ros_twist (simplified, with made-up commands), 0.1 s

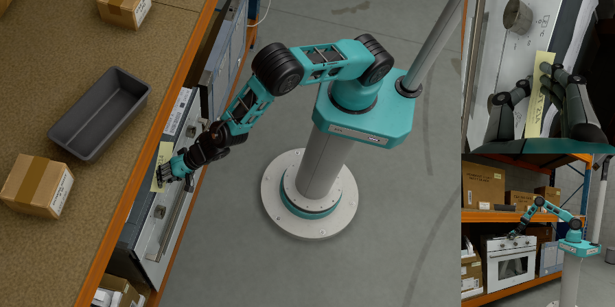R 469 -495 851, 35 -62 -71, 33 -62 71, 3, tips 0 -10 122, 19 9 124, 0 9 124, -19 8 125. Camera 991 -156 2175, -45 -11 -89, -28 96 2

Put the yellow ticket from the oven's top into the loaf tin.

twist: {linear: {x: 0.000, y: 0.000, z: 0.000}, angular: {x: 0.00, y: 0.00, z: 0.00}}
gripper: {position: 0.000}
thumb: {thumb_x: 0.000, thumb_y: 0.000, thumb_z: 0.000}
index: {index_x: 0.000, index_y: -0.017, index_z: 0.000}
middle: {middle_x: 0.000, middle_y: 0.031, middle_z: 0.003}
ring: {ring_x: 0.000, ring_y: 0.027, ring_z: 0.004}
